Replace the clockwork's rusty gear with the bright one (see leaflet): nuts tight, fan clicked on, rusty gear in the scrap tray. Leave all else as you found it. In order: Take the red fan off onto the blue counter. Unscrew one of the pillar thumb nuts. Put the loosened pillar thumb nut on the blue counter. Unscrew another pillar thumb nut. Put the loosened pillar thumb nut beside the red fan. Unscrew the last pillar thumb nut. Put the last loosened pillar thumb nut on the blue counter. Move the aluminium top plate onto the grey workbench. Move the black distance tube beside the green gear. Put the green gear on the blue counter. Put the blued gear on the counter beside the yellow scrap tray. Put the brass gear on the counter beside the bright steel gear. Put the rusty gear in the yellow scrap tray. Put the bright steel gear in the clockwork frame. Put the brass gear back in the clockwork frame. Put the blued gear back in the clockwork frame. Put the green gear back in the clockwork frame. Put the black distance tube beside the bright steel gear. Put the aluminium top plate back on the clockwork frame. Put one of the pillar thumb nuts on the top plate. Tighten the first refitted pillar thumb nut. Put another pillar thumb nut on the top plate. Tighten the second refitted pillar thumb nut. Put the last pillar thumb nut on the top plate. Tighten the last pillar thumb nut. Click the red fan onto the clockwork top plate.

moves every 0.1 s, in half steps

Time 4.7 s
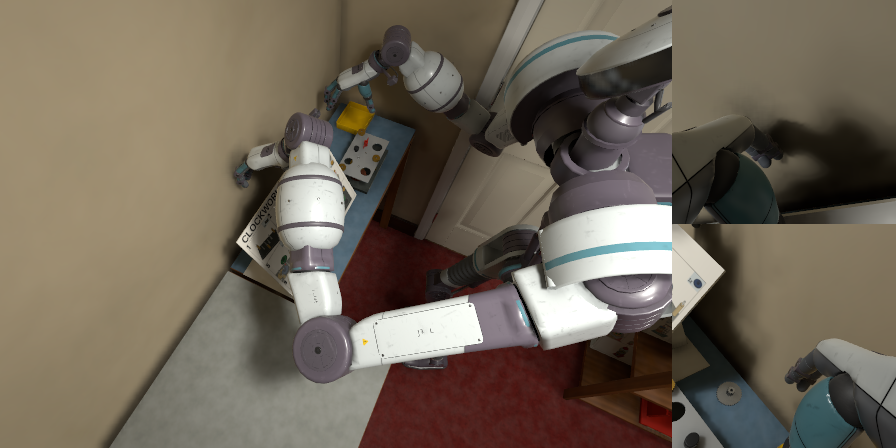C562 R517726486499600500401499511119t521486652i530630654m506630655e634734464 L461711400500600500599500489119t521513652i530370654m506370654e502683285

hold
L500494500
L502486499
L508466494
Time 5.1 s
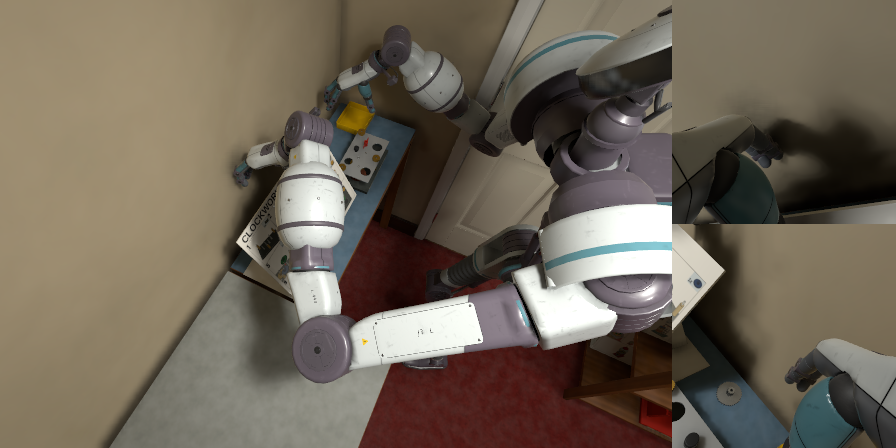C562 R517726486499600500401499511119t521486652i530630654m506630655e634734464 L461709400500600500599500489119t521513652i530370654m506370654e502683285

L518448486
L531432472
L544424459e491470471
L548424445e489460458
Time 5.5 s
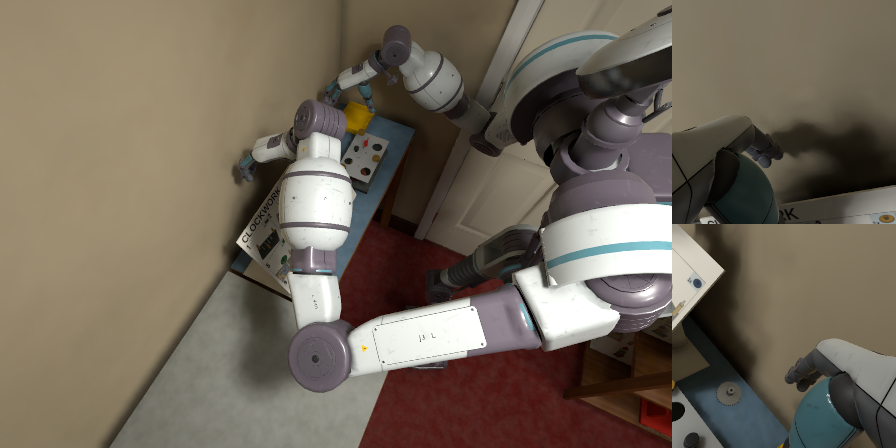C562 R517726486499600500401499511119t521486652i530630654m506630655e634734464 L467696395499600501599501489119t521514652i530370654m506370654e500679281

L550428437e484430440
L549434431e482398424
L545436426e487376412
L541442419e499372405
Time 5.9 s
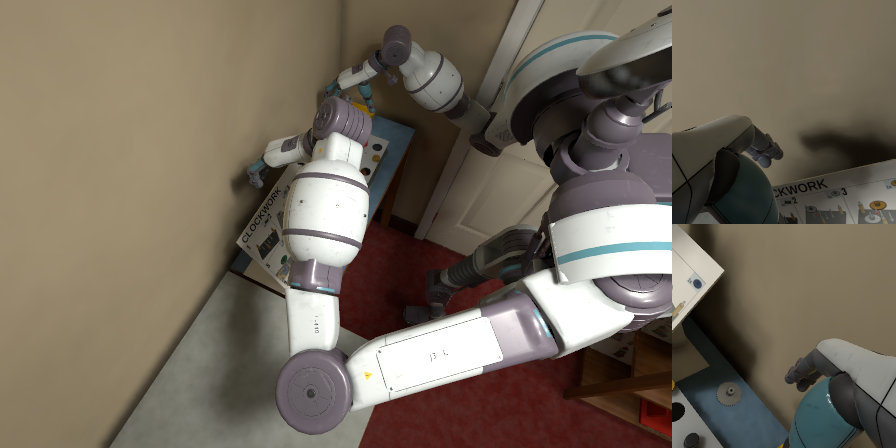C562 R517726486499600500401499511119t521486652i530630654m506630655e634734464 L477682380499600501599501489119t521514652i530370654m506370654e497659266

L538444414e514380402
L532446411e526416404
L524452405e536454406
L515460401e545476406
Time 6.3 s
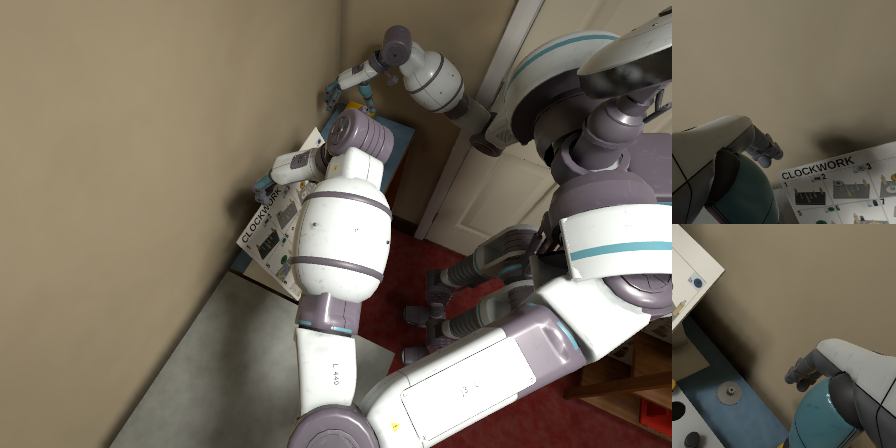C562 R517726486499600500401499511119t521486652i530630654m506630655e635734464 L485670359499600501599501489119t521514652i530370654m506370654e502642245

L507462399e555478403
L497466397e563482401
L487476396e570488402
L477486397e575494406
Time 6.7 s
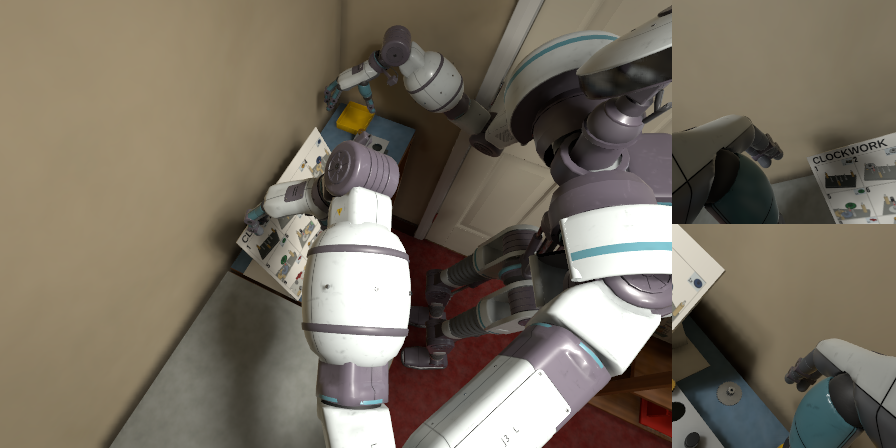C562 R517726486499600500401499511119t521486652i530630654m506630655e634734464 L483664337500600500599500489119t521514652i530370654m506370654e515638224

L468492397e580496412
L459506402e579502422
L452520405e574512435
L449538416e565526447
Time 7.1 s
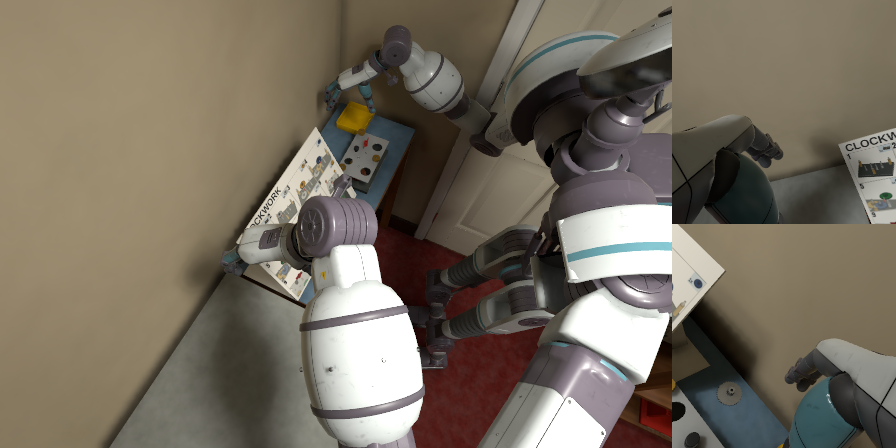C562 R517726486499600500401499511119t521486652i530630654m506630655e634734464 L476665319500600500599500489119t521514652i530370654m506370654e532639207

L447552426
L454566443
L466572462
L480564479
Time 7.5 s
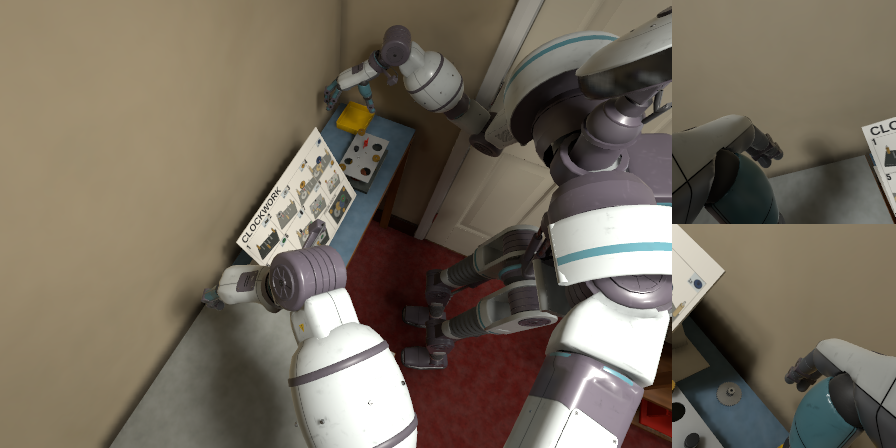C562 R517726486499600500401499511119t521486652i530630654m506630655e634734464 L466678306501600500599499489119t521514652i530370654m506370654e542644200

L492542493
L499524498
L500518500
L500514500
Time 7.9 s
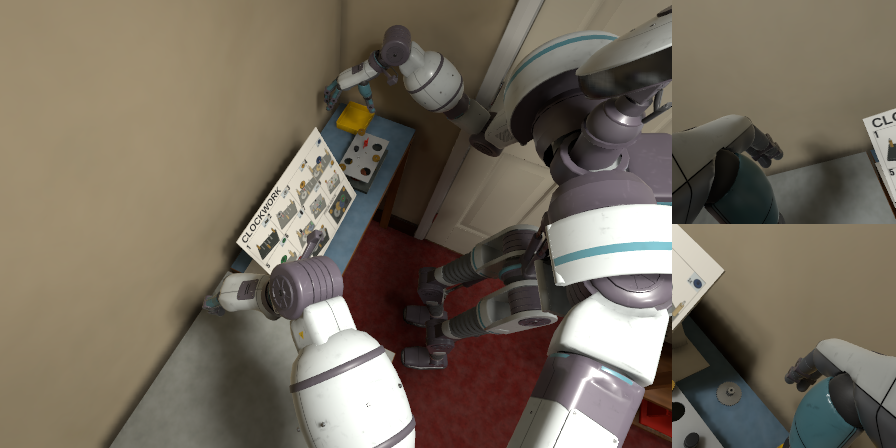C562 R517726486499600500401499511119t521486652i530630654m506630655e634734464 L465685305500600500599500489119t521514652i530370654m506370654e543647199

hold
hold
hold
B500501499
B499505498
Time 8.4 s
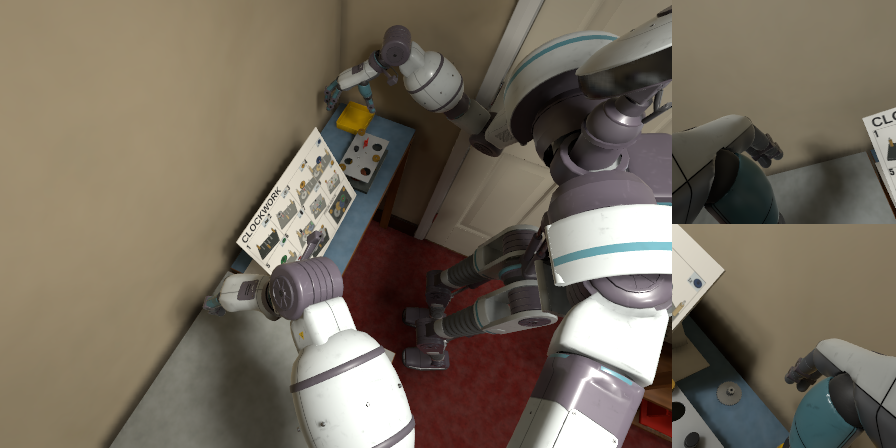C562 R517726486499600500401499511119t521486652i530630654m506630655e634734464 L464686305500600500599500489119t521514652i530370654m506370654e543647199

L500500500 B498510496
B498515494
B497520492
B496524490
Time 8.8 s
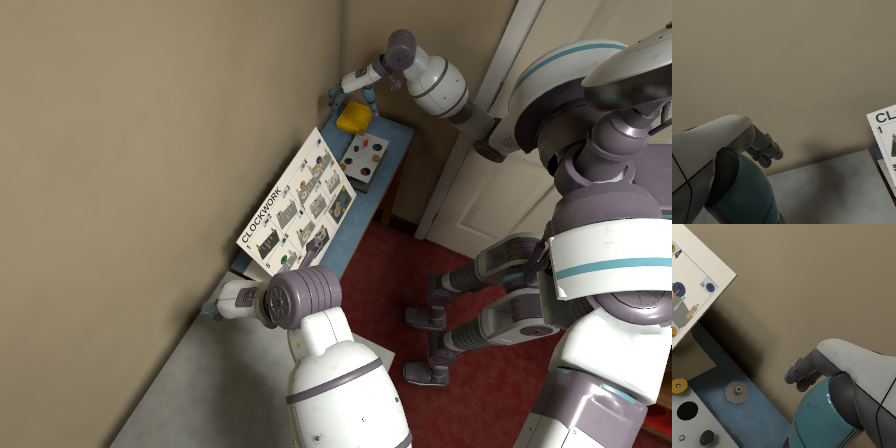C562 R520726481499600500401499513119t521486652i530630654m506630655e637734458 L464686301500600500599500487119t521514652i530370654m506370654e541647194

B496528489
B495531487
B495533486
B495535485
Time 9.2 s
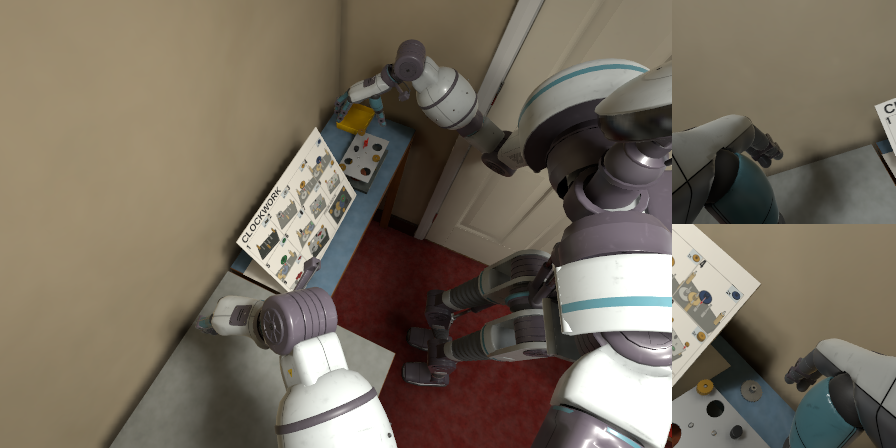C562 R525726472499600500401499516119t521486652i530630654m506630655e641734444 L463686295500600500599500484119t521514652i530370654m506370654e536647184

B494537485
B494538484
B494538484
B495537485
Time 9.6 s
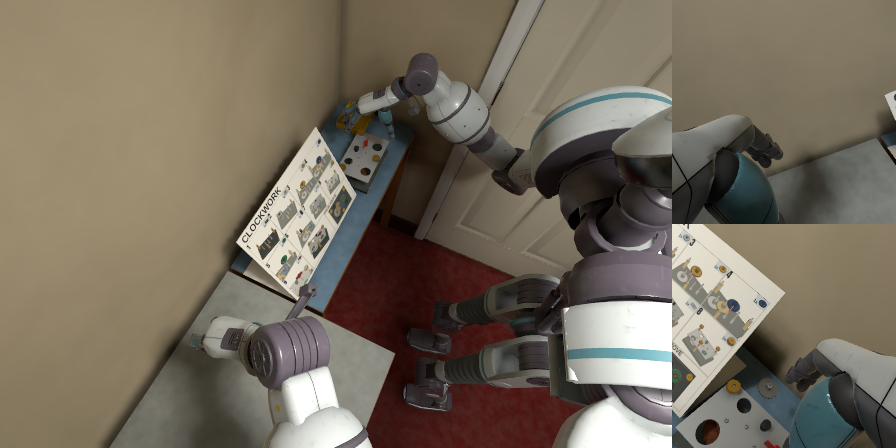C562 R531726460499600500402499521119t521486652i530630654m506630655e646734427 L461686285500600500598500479119t521514652i530370654m506370654e529647172

B495536486
B495534486
B495531487
B495527488
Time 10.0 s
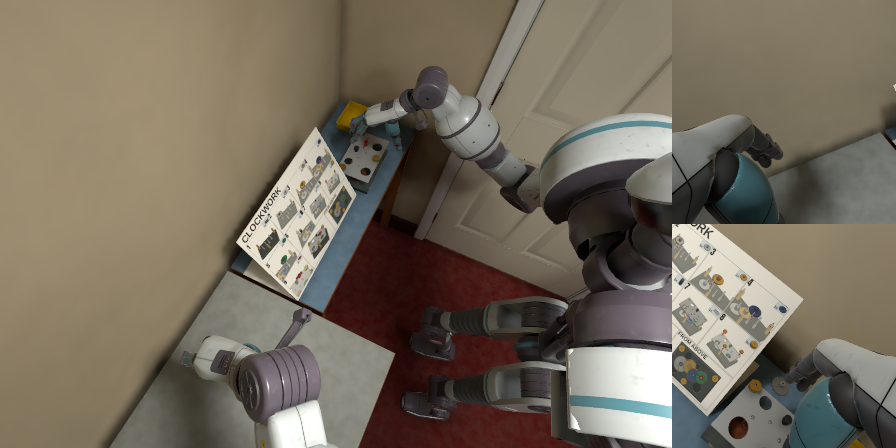C562 R536726448499600501403499525119t521486652i530630654m506630655e650734411 L459686277500600500597500475119t521514652i530370654m506370654e522647161

B496524490
B497520492
B498516494
B498511495
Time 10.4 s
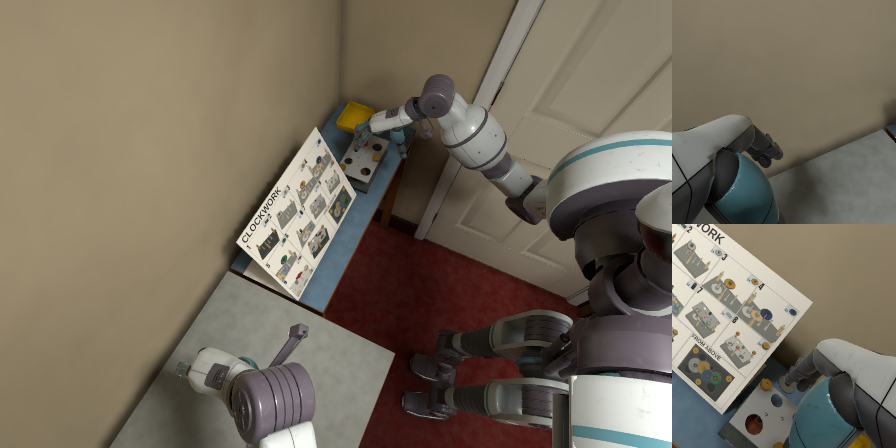C562 R539726441499600501404499528119t521486652i530630654m506630655e652734401 L457686272500600500596500472119t521514652i530370654m506370654e517647154

hold
hold
hold
hold
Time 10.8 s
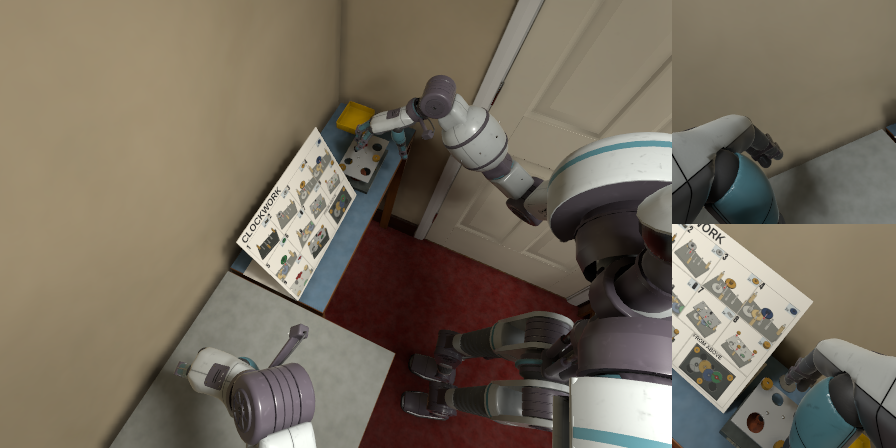C562 R540726441499600500404499528119t521486652i530630654m506630655e652734400 L457686272500600500596500472119t521514652i530370654m506370654e517647154

hold
hold
hold
hold
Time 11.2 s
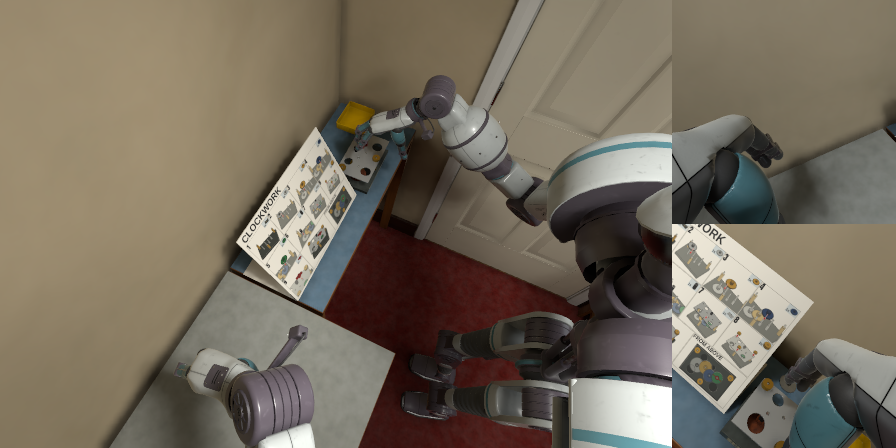C562 R540726441499600501404499528119t521486652i530630654m506630655e652734400 L457686272500600500596500472119t521514652i530370654m506370654e517647154

hold
R493508522500504500500t500501501i500499501m500498500
R486516542500508500500t500505501i500495501m500495500
R477524564501510502500t500508501i500492501m500492500
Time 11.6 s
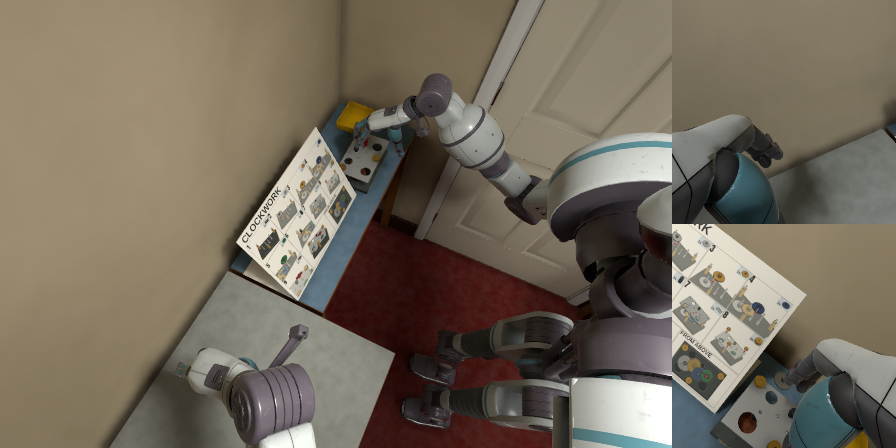C562 R539727445499600500405499531119t521488652i530626655m506628654e651734401 L457686272500600500596500472119t521514652i530370654m506370654e517647154

R473530582501514502500t500511501i500491500m500490500
R473532589501516502500t500511501i500495499m500489500
R473530585502514504500i500497498m500489500
R479526568502512504500i500496499m500489500
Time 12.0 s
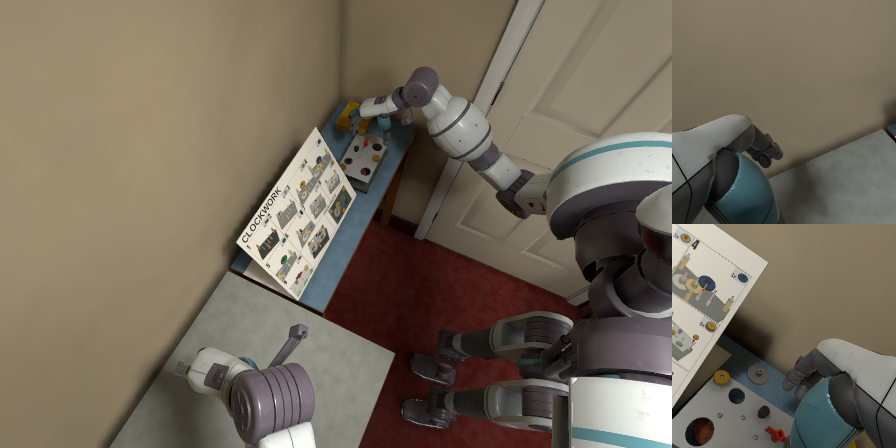C562 R532735465498600500409498541091t522502655i530615655m506613654e645733405 L457686272500600500596500472119t521514652i530370654m506370654e517647154

R485520549503508501500t500502498i500493499m500490500e477500503
R491510525503504501500t500505499i500491500m500490500e487502500
R496502509503502501500t500508500i500490500m500489500
Rt500510500i500490500m500489500
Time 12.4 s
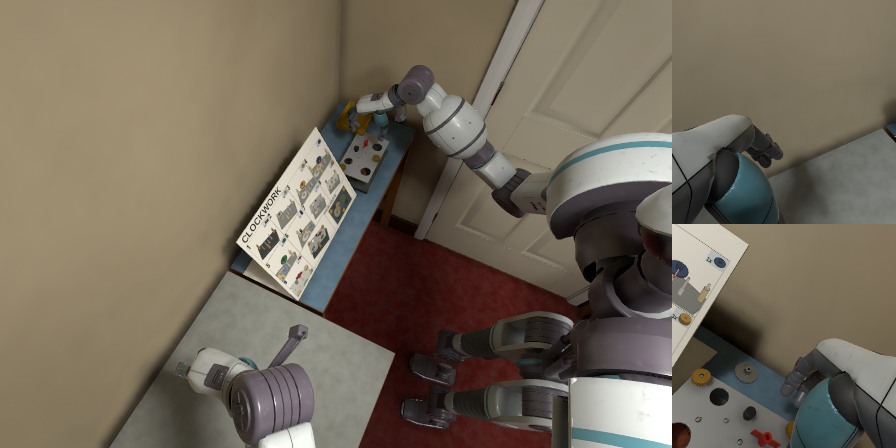C562 R531737470498600501410498544073t522508653i530604655m506599655e642732406 L457686272500600500596500472119t521514652i530370654m506370654e517647154

Rt500511500i500489500m500489500
Rt500510500i500489500m500489500
Rt500510500i500489500m500489500
R499500498t500510500i500490500m500495500
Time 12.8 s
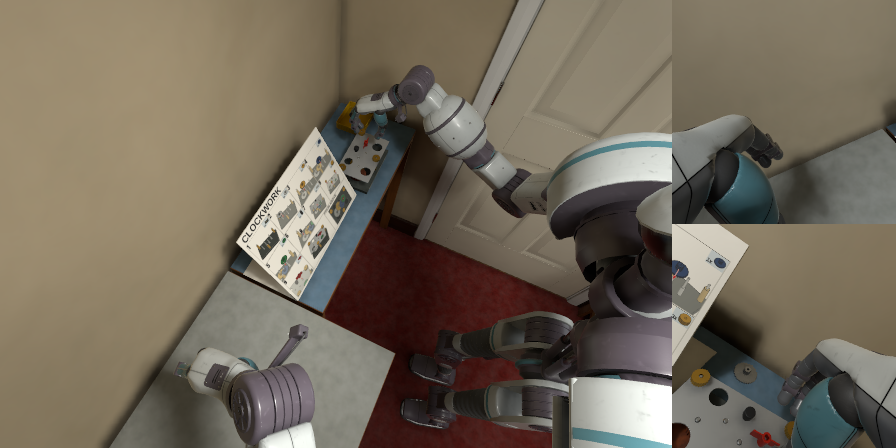C562 R531736470498600501410497544046t522521653i530589655m506585655e642732406 L457686272500600500596500472119t521514652i530370654m506370654e517647154

Rt500510500i500490500m500495500
Rt500510500i500494500m500496500
Rt500503500i500499500m500499500
Rt501511498i500491498m500495499
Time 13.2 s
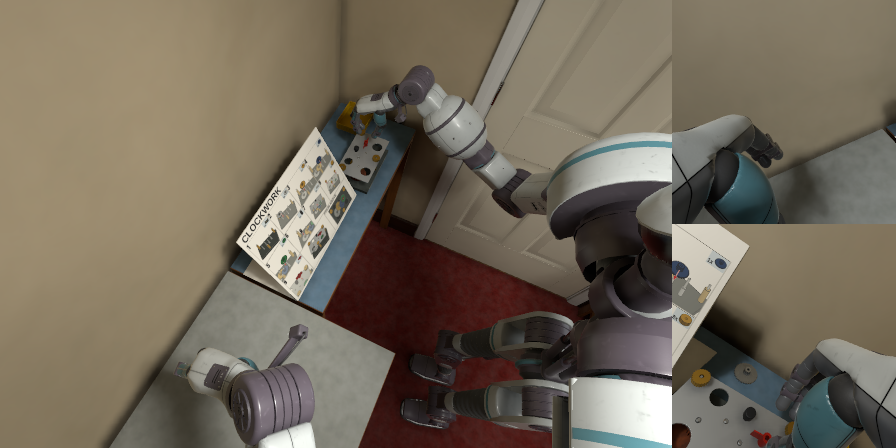C562 R531736470498600501410497544031t522531653i530583655m506582655e642733405 L457686272500600500596500472119t521514652i530370654m506370654e517647154

Rt500501500i500498500m500499500
Rt500503500
R500506500t500510498i500495499m500497499
R503518501t499500500i500501500m500501500
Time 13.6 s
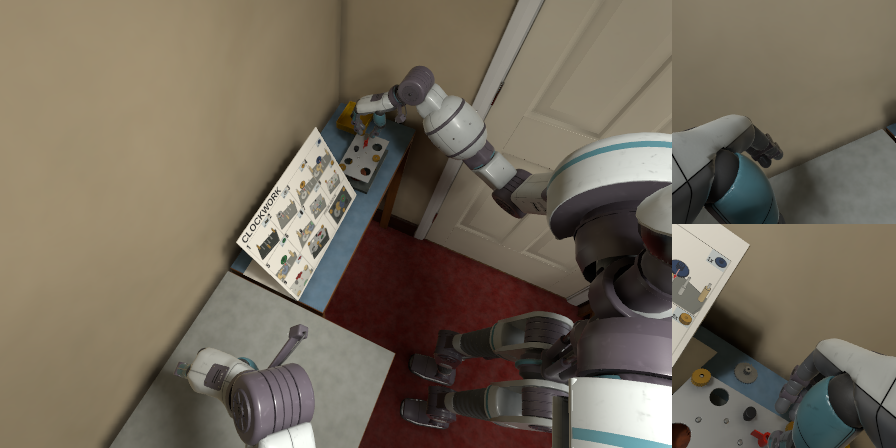C562 R531737470498600501410497544022t522537653i530578654m506579654e642733405 L457686272500600500596500472119t521514652i530370654m506370654e517647154

R504530500t499499500m500501500
R502534499
R500536500
R500538500
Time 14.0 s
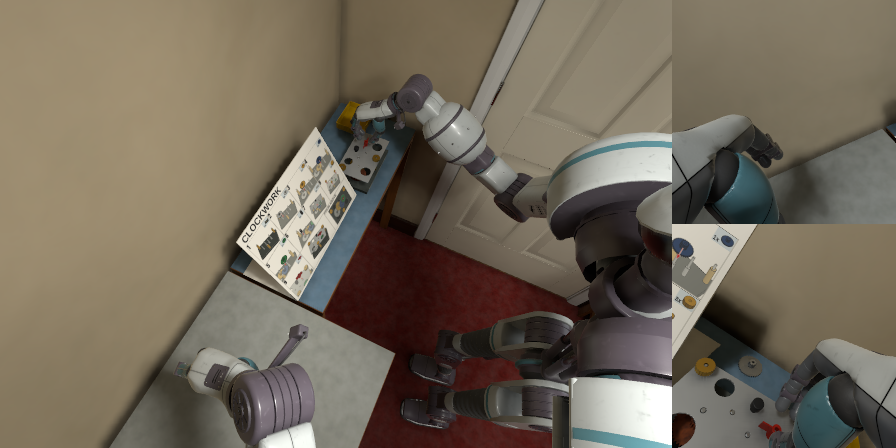C562 R531745470498600501410498544024t521536653i530580654m506580654e643734403 L457686272500600500596500472119t521514652i530370654m506370654e517647154

R502536499
R500526500
R501518502
hold
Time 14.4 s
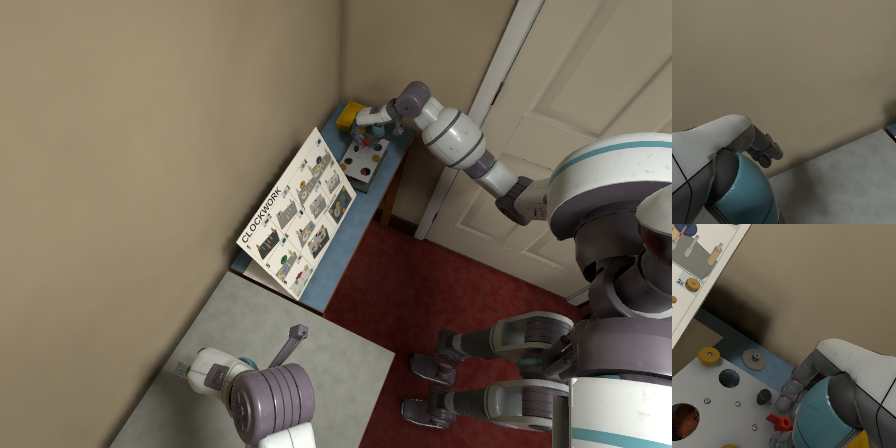C562 R531750470498600501410498544024t521536653i530580654m506580654e644735400 L457686272500600500596500472119t521514652i530370654m506370654e517647154

hold
hold
R499500498
hold
hold
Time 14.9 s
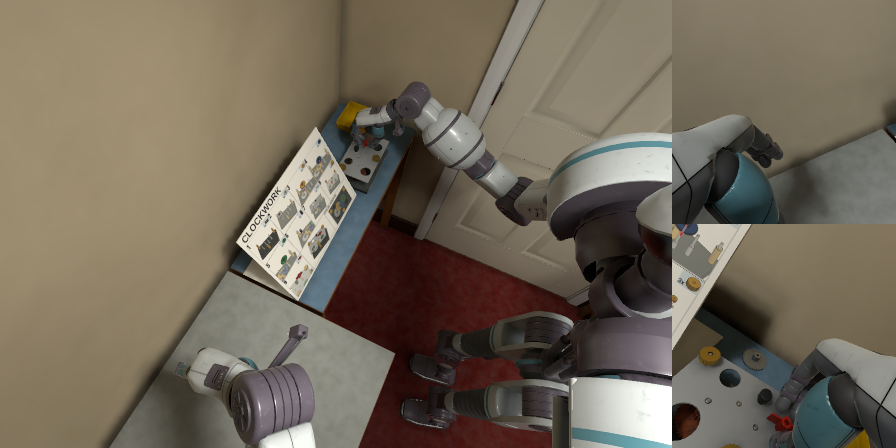C562 R531750470498600501410497544024t521536653i530580654m506580654e644735400 L457686272500600500596500472119t521514652i530370654m506370654e517647154

hold
Rt500502500i500497500m500497500
Rt500504500i500496500m500496500
Ri500495500m500496500
Rt500503500i500495500m500496500
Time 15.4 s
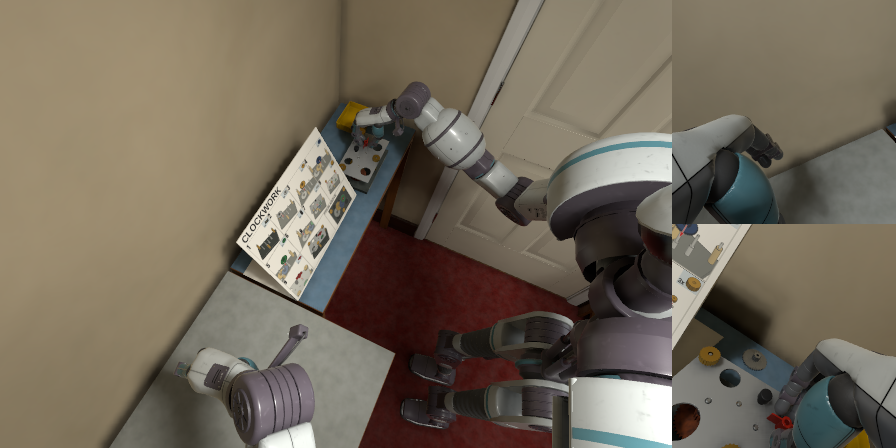C562 R531750470498600501410497544016t521539653i530576655m506576654e644735400 L457686272500600500596500472119t521514652i530370654m506370654e517647154

Rt500503500i500495500m500496500
Ri500495500m500495500
Rt500503500i500495500m500495500
Rt500503500i500495500m500495500
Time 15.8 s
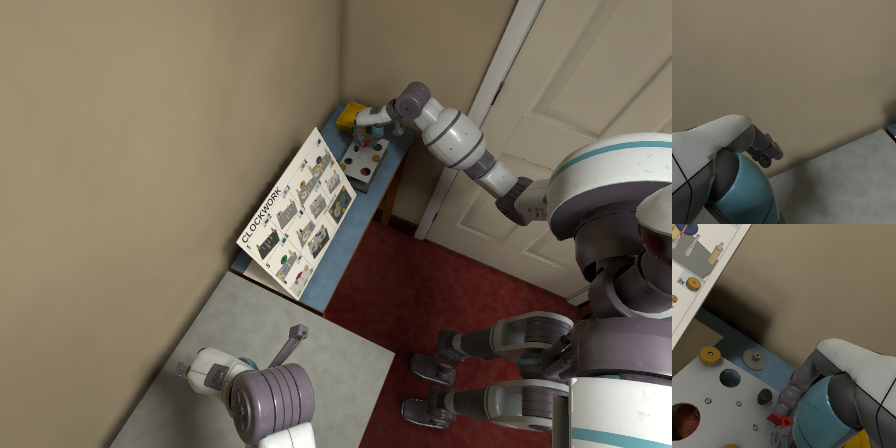C562 R531750470498600501410497544008t522542653i530570655m506571654e644735400 L457686272500600500596500472119t521514652i530370654m506370654e517647154

Rt500503500i500498500m500495500
Rt500498500i500500499m500495500
R502500499t501507498i500494498m500498499
Rt502521493i500485494m500495496
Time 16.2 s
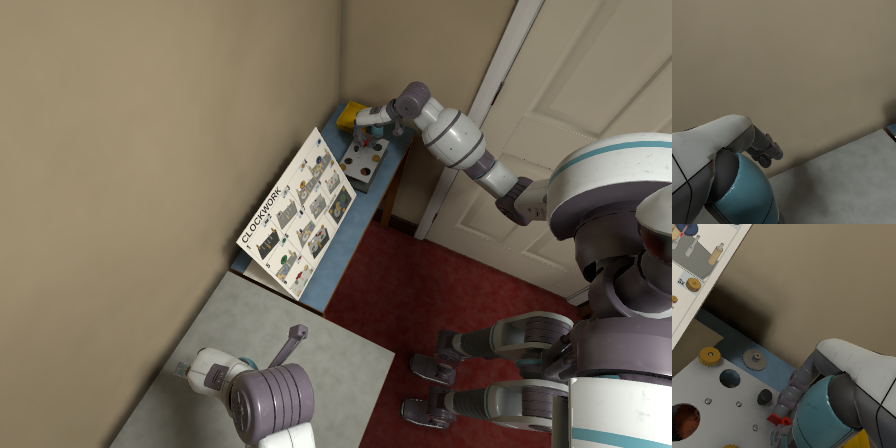C562 R531750470498600501410497544006t522542653i530569654m506568655e644735400 L457686272500600500596500472119t521514652i530370654m506370654e517647154

Rt504533487i499478491m501491494
Rt504536483i499476488m501488493
Rt504535484i499475488m501487493
hold
hold
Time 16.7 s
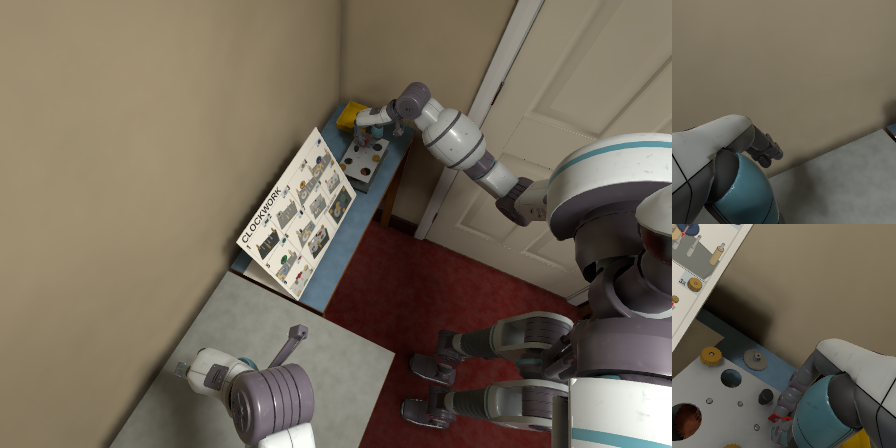C562 R531750469498600501410497544000t523547652i529566654m506568654e645735400 L457686272500600500596500472119t521514652i530370654m506370654e517647154

Rt502533484
hold
R501496502
R501492502
R501488502
R501490502
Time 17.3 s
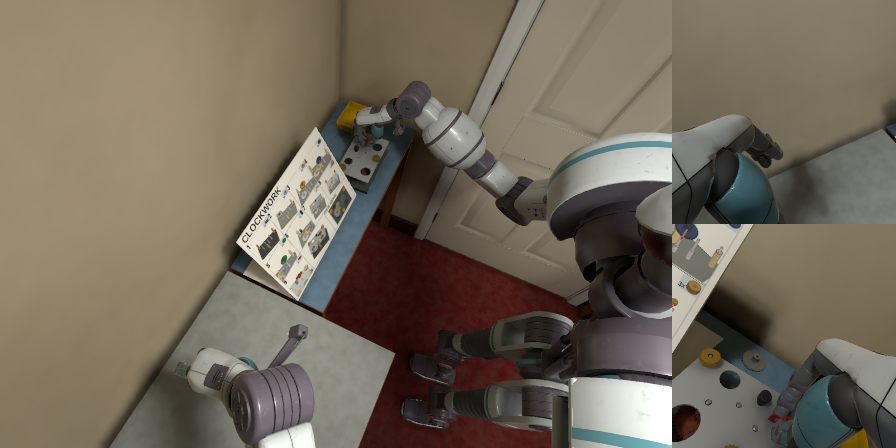C562 R531749469498600501410497544000t523547652i529566654m506568654e644735400 L457686272500600500596500472119t521514652i530370654m506370654e517647154

R501488502
R501486502
R501490502
Rt500531487i499477490m501487494
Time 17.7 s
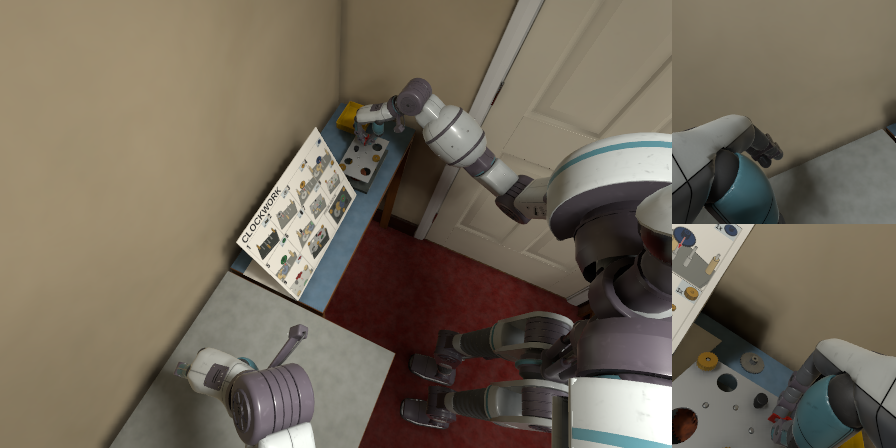C562 R531746470498600501410497544000t523547652i529566654m506568654e644735402 L457686272500600500596500472119t521514652i530370654m506370654e517647154

Rt499524490i500482492m501489495
Rt499523491i499483493m501490495
Ri497485493
Rm500489494
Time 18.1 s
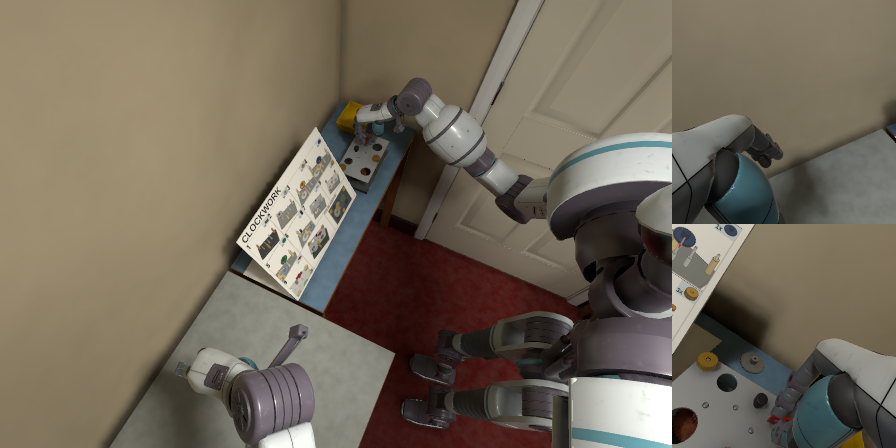C562 R531747470498600501410497544001t522546652i530565654m506569655e644735402 L457686272500600500596500472119t521514652i530370654m506370654e517647154

hold
hold
R500486500t500519493i501488495m501492496
R504476503t500515495i501491497m501493497
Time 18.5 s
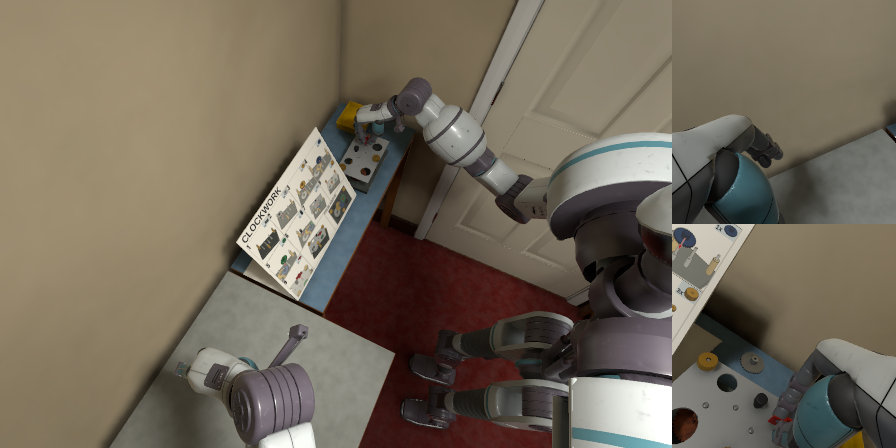C562 R531746470498600501410497544001t521546652i529565654m505568654e644734402 L457686272500600500596500472119t521514652i530370654m506370654e517647154

R520480516500504500500t499512496i500493497m501494497e504498503
R539496531498506501500t499510497i499494498
R558514546498508501500t499508497i499495498
R572524559500510500500i500496498m500494497
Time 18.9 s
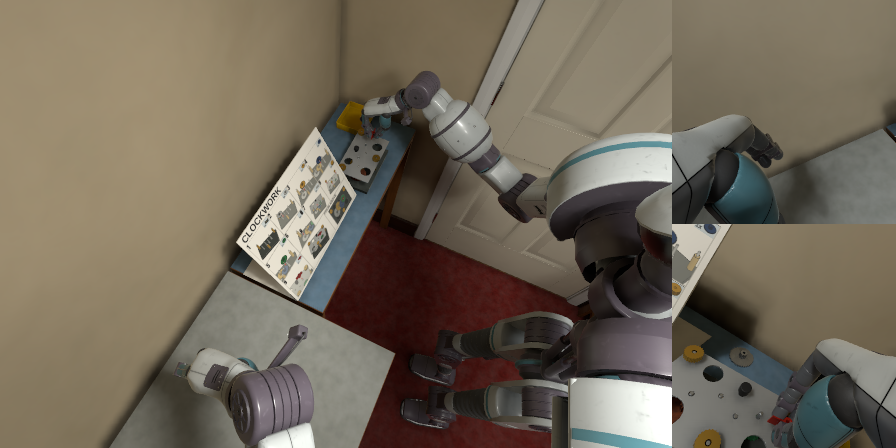C562 R539744475497600501412497547002t521545653i530566654m506569654e647734402 L457686272500600500596500472119t521514652i530370654m506370654e517647154

R577534563502512499500t499507498i500496499
R576540562502512499500t499507498i500497499m500495498
R572550559500510500500t499508498i500496499
R568558555500510500500
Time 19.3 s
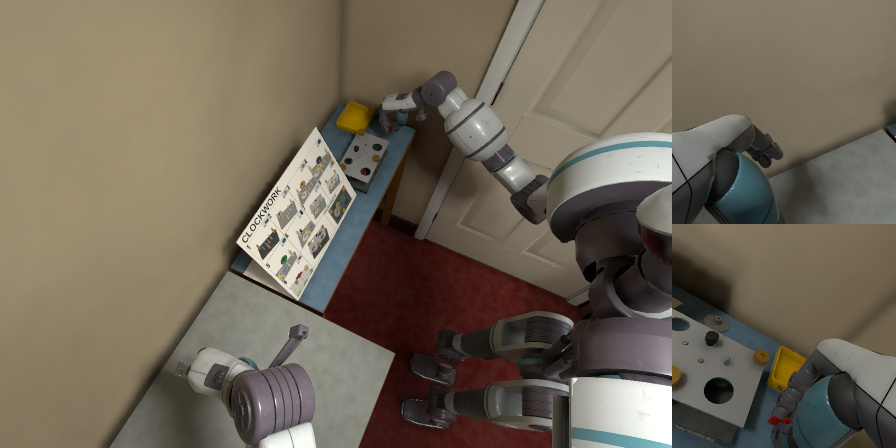C562 R555753489497600501416497554002t521544653i530566654m505569654e656733400 L457686272500600500596500472119t521514652i530370654m506370654e517647154

R552566543502508499500t499510497i500495498m501494497e515508481
R535568527502506499500e505510479
R516554512t499509497
R504532503
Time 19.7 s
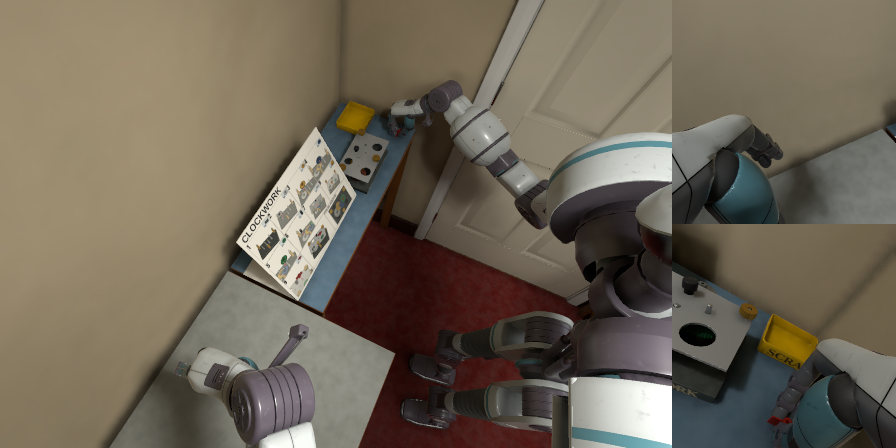C562 R563766495497600501418497558002t521544653i530565654m506569654e658734397 L457686272500600500596500472119t521514652i530370654m506370654e517647154

R499516498
R500506500t499506499i499499500m500495498
Rt499507498i499498499
Rt500509498
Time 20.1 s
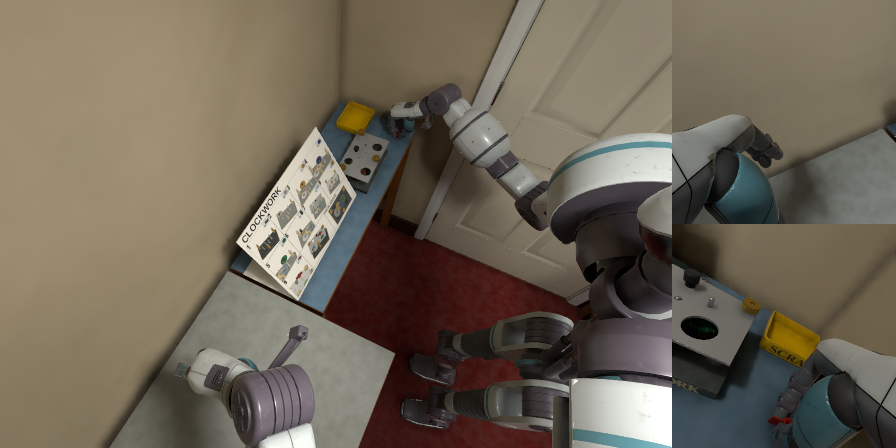C562 R563767495497600502418497558003t521544653i530566654m506568654e658734396 L457686272500600500596500472119t521514652i530370654m506370654e517647154

Rt500507498m500496498
Rt500502499i500499500m500499499
Rt500499500i500500501m500501500
Ri500501500
Rt500499500m500501500
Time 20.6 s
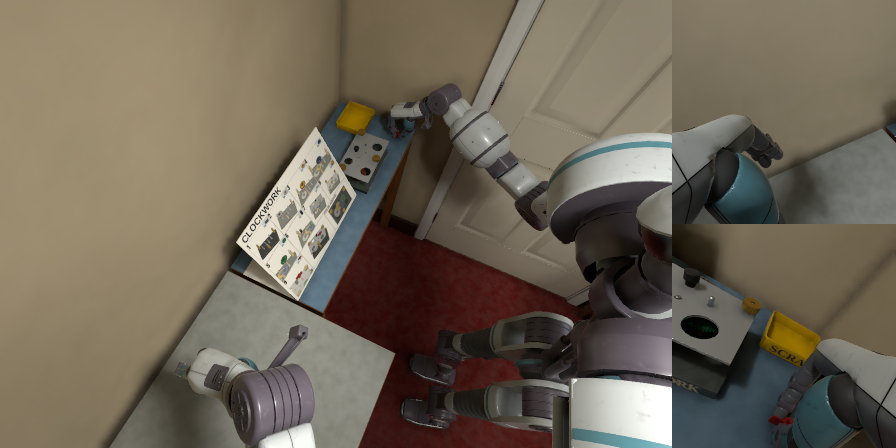C562 R563768495498600502418497558005t521543653i530567655m505569654e658734396 L457686272500600500596500472119t521514652i530370654m506370654e517647154

Rt500498500i500501499m500501500
Rt499496500i500503500m500503500
Rt499491500i500510500m501509500
Rt500486501i500515500m501512500
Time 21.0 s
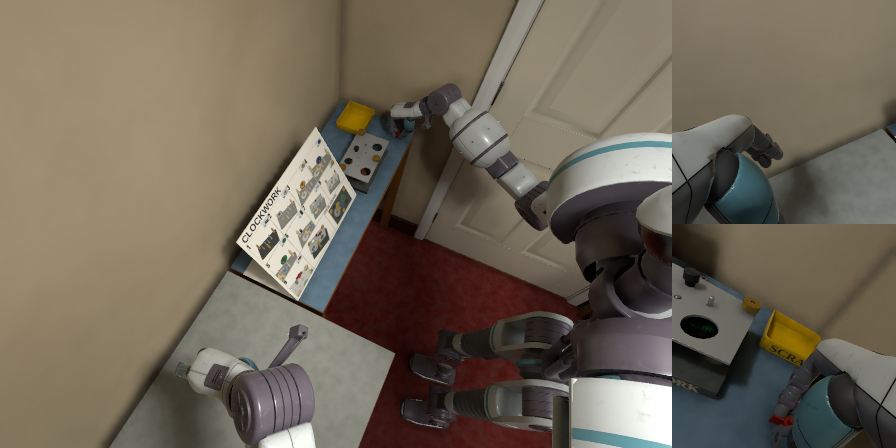C562 R563768495498600502418497558011t521541652i530571654m506574654e658734396 L457686272500600500596500472119t521514652i530370654m506370654e517647154

Rt500485501i500511500m500508500
Rt500488500
Rt500491500
R500500500
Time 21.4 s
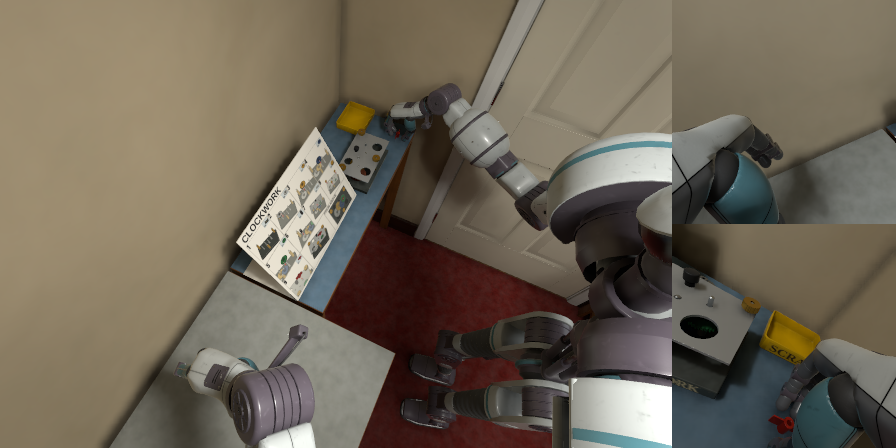C562 R563768495498600502418497558033t521528652i530582654m506582654e658734396 L457686272500600500596500472119t521514652i530370654m506370654e517647154

R500488500t500497501
R497470499t500499501
R486448494500498500500t500506500
R470436491500496500500t500508500
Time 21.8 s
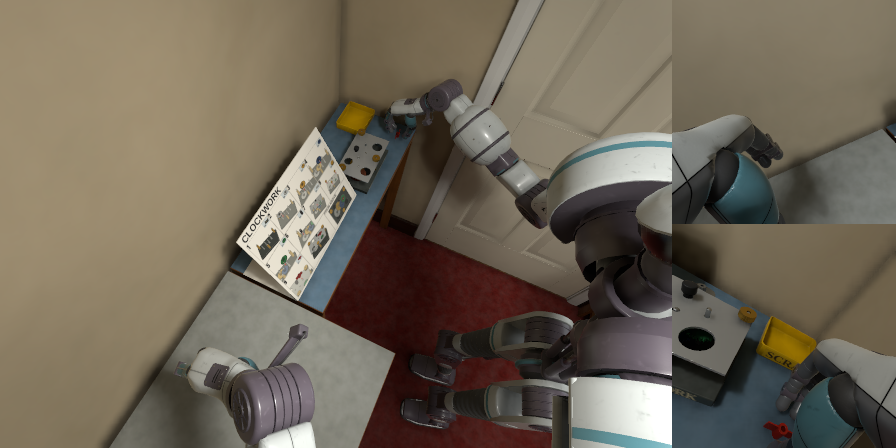C562 R562762495498600502418497557035t521526653i530582654m506582654e658733398 L457686272500600500596500472119t521514652i530370654m506370654e517647154

R449436484500492500500t500508500
R429442477499490498500
R416452474499488498500e450492533
R411460473498486501500
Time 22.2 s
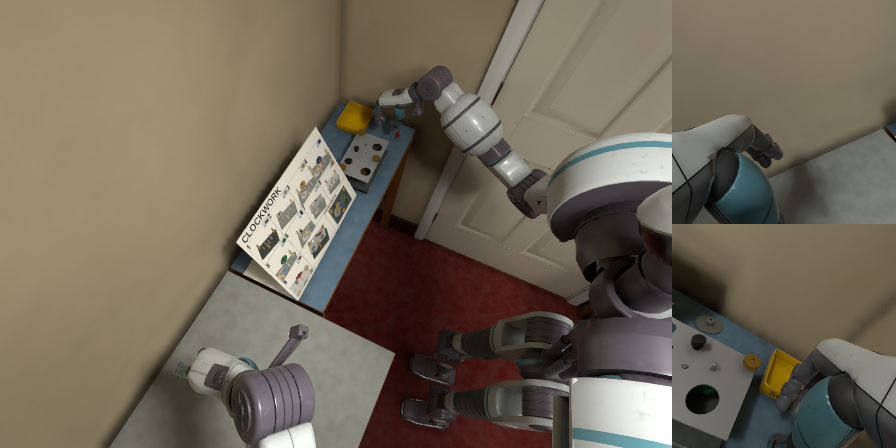C562 R548749491498600502414498552027t521534653i530582654m506582654e651731405 L457686272500600500596500472119t521514652i530370654m506370654e517647154

R411470473498486501500
R415478473500486500500
R434492478501490502500
R456502485501494502500
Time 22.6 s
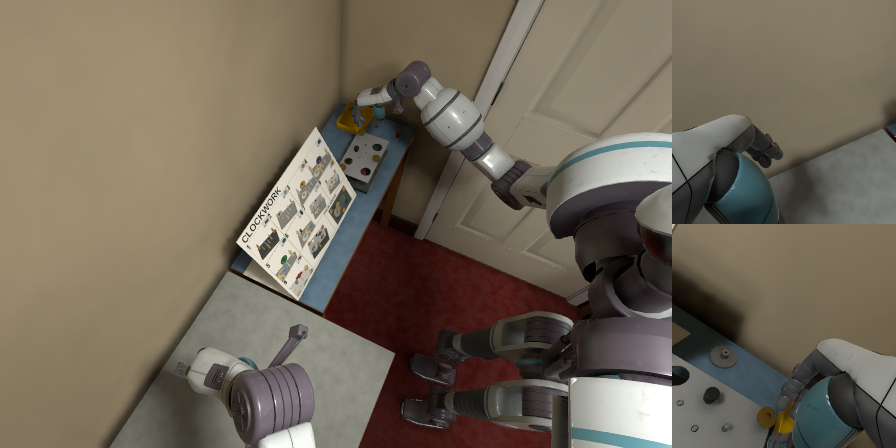C562 R531745485498600501410498543027t521534653i530582654m506582654e640729411 L457686272500600500596500472119t521514652i530370654m506370654e517647154

R477504492
R494502497498498501500
hold
R501500502
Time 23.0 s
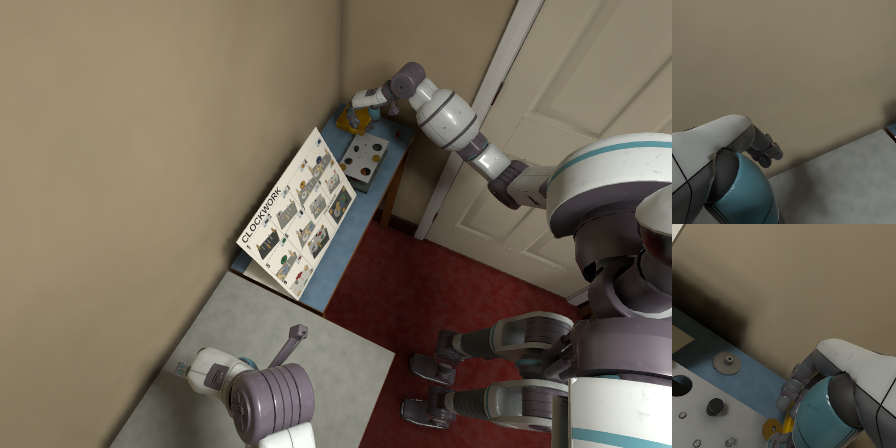C562 R528745484498600501409498542027t521534653i530582654m506582654e638729411 L457686272500600500596500472119t521514652i530370654m506370654e517647154

hold
Rt500495501i500507502m500496497
Rt499480503i497522504m501481483
Rt500464501i494534501m502472461
